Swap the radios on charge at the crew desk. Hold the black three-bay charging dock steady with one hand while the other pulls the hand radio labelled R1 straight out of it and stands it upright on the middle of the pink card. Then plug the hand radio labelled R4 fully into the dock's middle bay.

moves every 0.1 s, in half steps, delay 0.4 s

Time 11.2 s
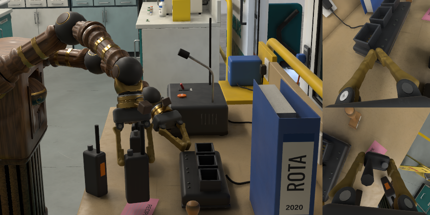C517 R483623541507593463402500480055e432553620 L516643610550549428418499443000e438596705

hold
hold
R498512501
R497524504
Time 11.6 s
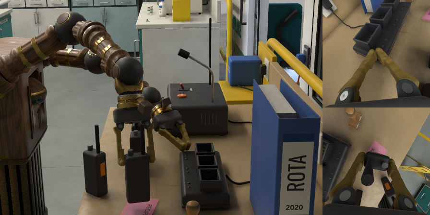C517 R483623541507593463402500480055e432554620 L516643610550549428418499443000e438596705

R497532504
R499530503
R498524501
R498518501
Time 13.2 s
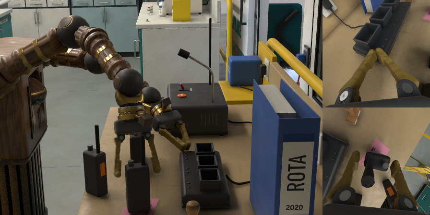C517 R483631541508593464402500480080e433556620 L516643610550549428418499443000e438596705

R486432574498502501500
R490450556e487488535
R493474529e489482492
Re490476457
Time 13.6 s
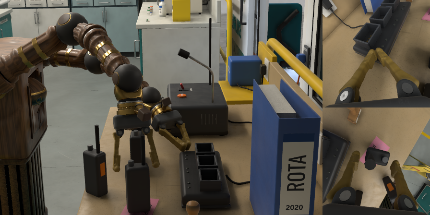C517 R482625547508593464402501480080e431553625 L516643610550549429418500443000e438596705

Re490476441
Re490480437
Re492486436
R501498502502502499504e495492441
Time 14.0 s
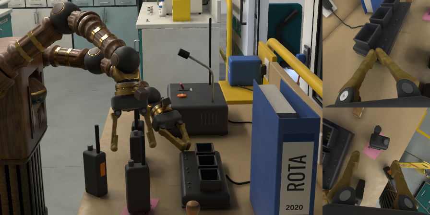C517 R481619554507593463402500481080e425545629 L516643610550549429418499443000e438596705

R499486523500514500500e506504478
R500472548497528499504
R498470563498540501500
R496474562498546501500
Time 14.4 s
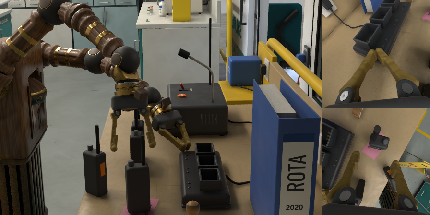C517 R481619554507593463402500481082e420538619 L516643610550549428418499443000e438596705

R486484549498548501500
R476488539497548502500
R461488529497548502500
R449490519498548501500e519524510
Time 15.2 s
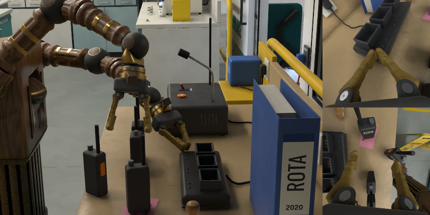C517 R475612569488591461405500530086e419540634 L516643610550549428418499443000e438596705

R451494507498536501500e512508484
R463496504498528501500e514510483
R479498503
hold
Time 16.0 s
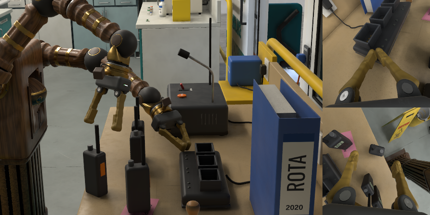C517 R460610571472590467424500565086e414535633 L516643610550549428418499443000e438596705

R494520494
R488542486500500500494
R482568480
R481578474500500500495
R480576477
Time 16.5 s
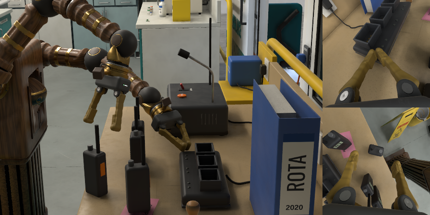C517 R459611571472590468424500565086e414536633 L516643610550549428418499443000e438596705

R482566480
R487550485
R491538489
R493522492
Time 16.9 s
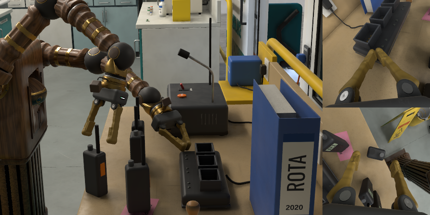C517 R457621568472590468424500566078e418538631 L516643610550549428418499443000e438596705

R495512496500500500497
hold
R500500500499500498460
R500500500502500499460
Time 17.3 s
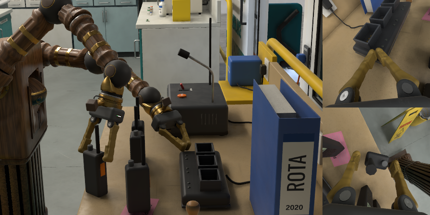C517 R455630565472590468424500566078e421541629 L516643610550549429418499443000e438596705

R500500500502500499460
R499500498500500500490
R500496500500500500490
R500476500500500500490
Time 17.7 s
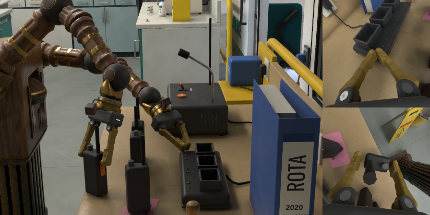C517 R454631565472590468424500566057e421541629 L516643610550549428418499443000e438596705

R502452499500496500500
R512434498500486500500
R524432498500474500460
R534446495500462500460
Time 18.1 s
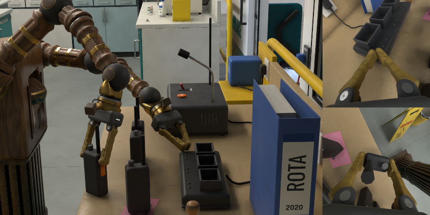C517 R454631565472591468424500566055e420540629 L516643610550549428418499443000e438596705

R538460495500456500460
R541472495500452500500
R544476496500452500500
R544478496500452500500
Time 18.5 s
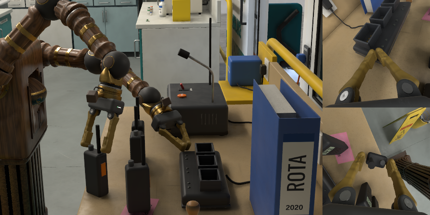C517 R457620565476591465418500558056e416536630 L516643610550549428418499443000e438596705

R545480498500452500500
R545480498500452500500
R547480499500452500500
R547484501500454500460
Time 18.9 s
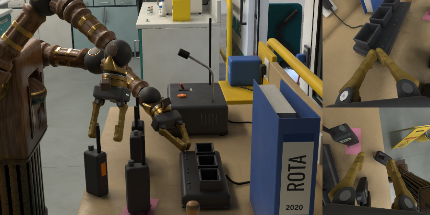C517 R465614564488591460404500529056e413533628 L516643610550549428418499443000e438596705

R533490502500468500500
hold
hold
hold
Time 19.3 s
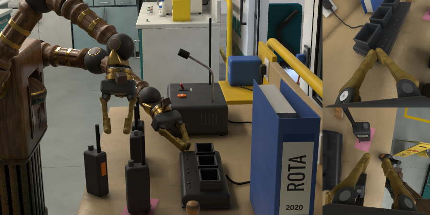C517 R472611564498591458400500505016e411531625 L516643610550549428418499443000e438596705

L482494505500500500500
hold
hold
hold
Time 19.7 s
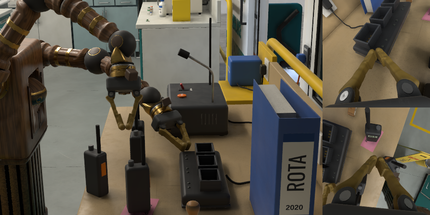C517 R476610564502591458400500494000e410531624 L516643610550549428418499443000e438596705

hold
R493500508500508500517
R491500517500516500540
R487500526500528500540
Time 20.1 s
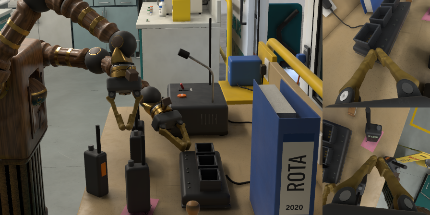C517 R476611564502591458400500494000e410531624 L516643610549549428418499443000e439596706

R484500529500536500540
R478500531500542500537
R473500526500544500531
R471498521500546500500
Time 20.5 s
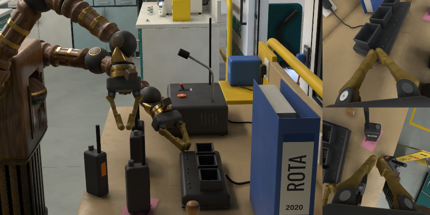C517 R475611566500591458400500500018e411532626 L516643610549549428418499443000e439596706

R468498516500546500511
R464498509500546500500
R461498504500544500500
R458498498500542500500
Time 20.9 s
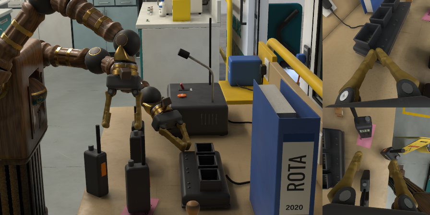C517 R472611571490591459403500525080e413534632 L516643610549549428418499443000e438596706

R459500496501540502500
R465500494500532500500
R474500494500524500500
R484498495500514500500
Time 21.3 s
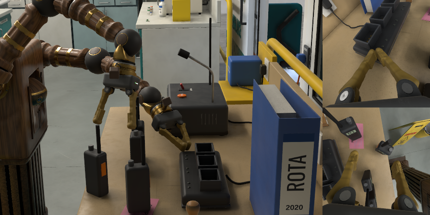C517 R466610572479591463413500550087e414536634 L516643610549549428418499443000e439596706

hold
hold
hold
hold
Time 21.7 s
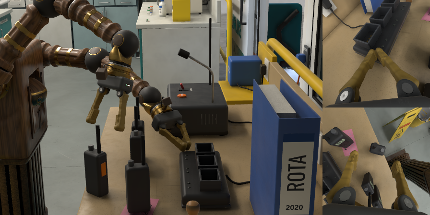C517 R460610571473591468424500566087e415536634 L516643610549549428418499443000e439596706

hold
R496498500
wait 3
R491518496
R487540489500500500494
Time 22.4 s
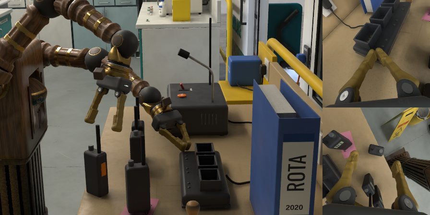C517 R460610571472591468425500566087e415536633 L516643610549549428418499443000e439596706

R480566481
R477578476500500500492
R477576479
R480564481
R483548486
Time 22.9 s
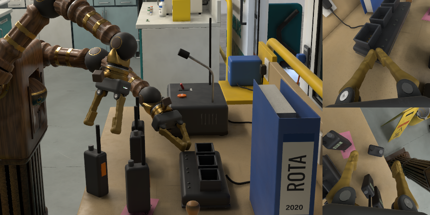C517 R459616569472591468425500566081e416537633 L516643610549549428418499443000e439596706

R487536489
R492522493
R494510497500498500497
hold
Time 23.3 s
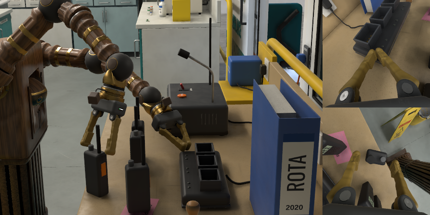C517 R456627566472591468425500566078e420540630 L516643610549549428418499443000e439596706

R497498499500500500460
R498498501500500500460
R498498501500500500460
R498498501500500500490
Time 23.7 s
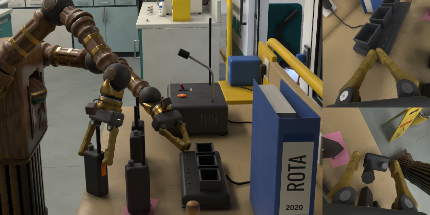C517 R455631565472591468425500566075e421541629 L516643610549549428418499443000e439596706

R498494501500500500490
R497474499499500498490
R502450499499496498500
R511432499500486500500
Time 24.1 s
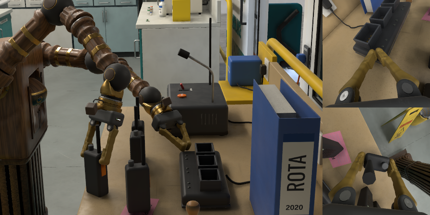C517 R455631565472591468425500566055e421541629 L516643610549549428418499443000e439596706

R522428499500472500500
R530442497500462500500
R537458497500456500500
R537470497500454500500
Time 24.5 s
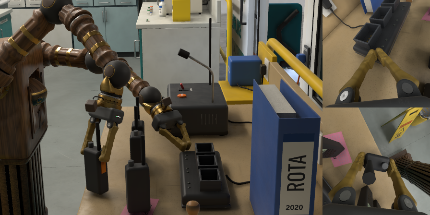C517 R455626565473591468424500565055e418538630 L516643610549549428418499443000e439596706

R540474498500452500500
R540474498499452498500
R540474498499452498500
R541476500500452500500
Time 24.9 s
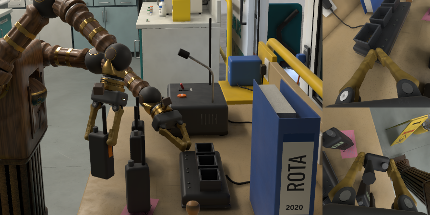C517 R462616564481591462410500543055e414535630 L516643610549549428418499443000e439596706

R542478502500452500500e514506464
R545480502500452500500
R546482504500454500500
R549484505499454498500
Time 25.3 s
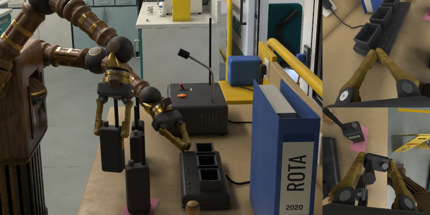C517 R469613564493591458401500516055e412532628 L516643610549549428418499443000e439596706

R551484508499454498500
R552488510499452498500
R552488510500452500500
R554490511500452500500
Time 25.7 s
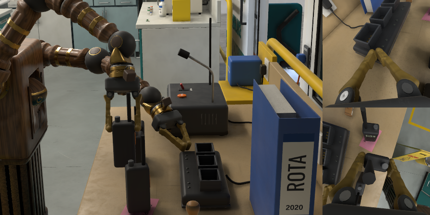C517 R477610565503591458400500491055e410530623 L516643610549549428418499443000e439596706

R555490513500452500500
R556492514502452499500
R557494516501452497500
R556494514499452498500
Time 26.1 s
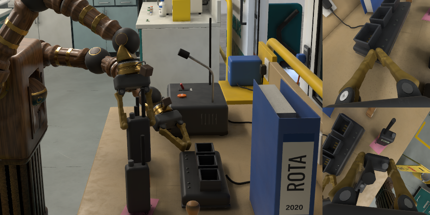C517 R486609566515591460407500463055e409530617 L516643610549549428418499443000e439596706

R556494514499452498500
R556492514500454500500
R554492515500454500500
R554494515500452500500
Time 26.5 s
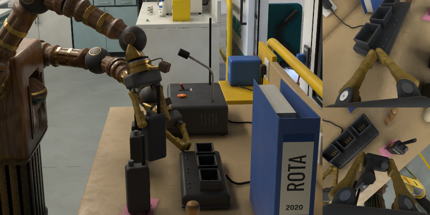C517 R497608568526591467421500438055e411531610 L516643610549549428418499443000e439596706

R554494515501452497500
R553494516501452497500
R553492516499452498500
R551494517500452500500
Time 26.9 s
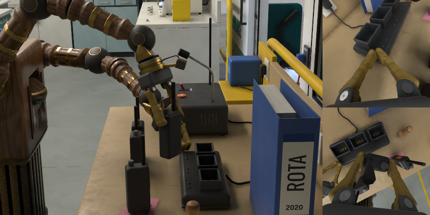C517 R507607571534591475442499419055e414535602 L516643610549549428418499443000e439596706

R551494517500454500500
R548496517502456499500
R543500515501458497500
R526514510499468498500
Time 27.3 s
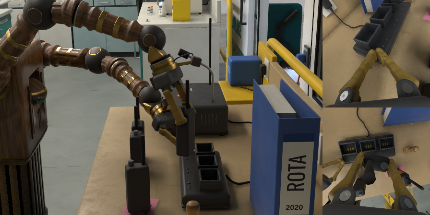C517 R517606574540591486468500405055e419542595 L516643610549550428418499443000e439596706

R513528507499482498500
R500526504500492500500
hold
hold
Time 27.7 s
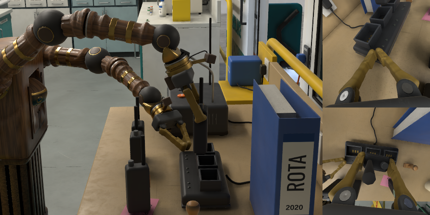C517 R527606576542591498494500400055e425552591 L516643610549550428418499443000e439596706

hold
R489510501499500498500 L481498504
R489522501 L481500504
R489534501 L480504505
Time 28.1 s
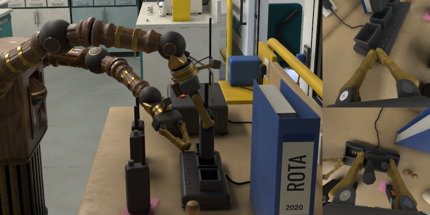C517 R529610577542591500500500400055e427554591 L516643610549549428418499443000e439596706

R491540500 L480506505
R494540501
R494536501
R493530499
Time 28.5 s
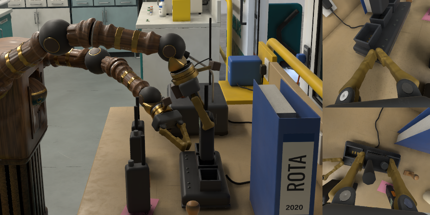C517 R529613577542591500500500400055e427554590 L516643610549549428418499443000e438596706

R493524499
hold
hold
hold
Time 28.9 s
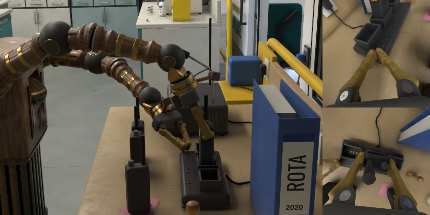C517 R529619577542591500500500400055e428556590 L516643610550549428418499443000e439596706

R493508499500500500515
R491506500500500500525
hold
R494496501
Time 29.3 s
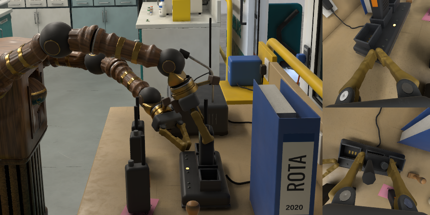C517 R529621577543591500500500400055e428556590 L516643610550549428418499443000e438596706

R494498501
hold
L480508505
Le496550500
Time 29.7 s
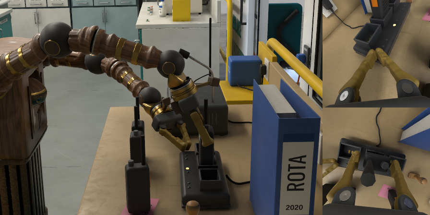C517 R528621577542591500500500400080e427556590 L516643610550549428418499443000e439596706

L481508506
Le497564502
R479492500 L480492509
R459482500 L479470512
